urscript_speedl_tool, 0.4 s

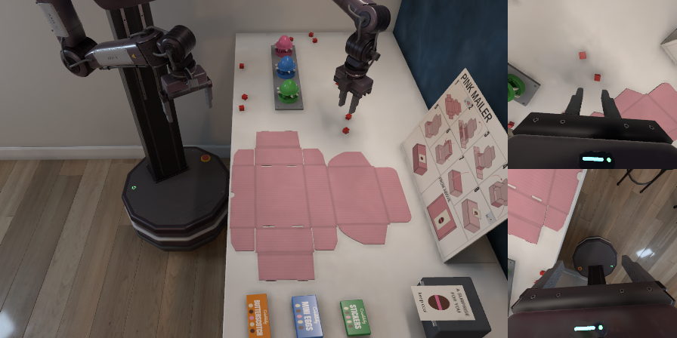R -185 713 844, 0 100 0, -86 0 -50, 110. L 288 792 955, -1 100 0, 59 0 -81, 34. Base. Camera 1698, 0 75 66, 100 1 0

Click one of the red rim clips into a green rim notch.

speedl(in_tool([0.000, 0.000, 0.000, 0.00, 0.00, 0.00]), a=5) # right
rq_move(0) # right
speedl(in_tool([-0.010, 0.034, 0.134, 0.00, 0.00, 0.00]), a=5) # left
rq_move(176) # left
set_base([0.000, 0.000, 0.000])
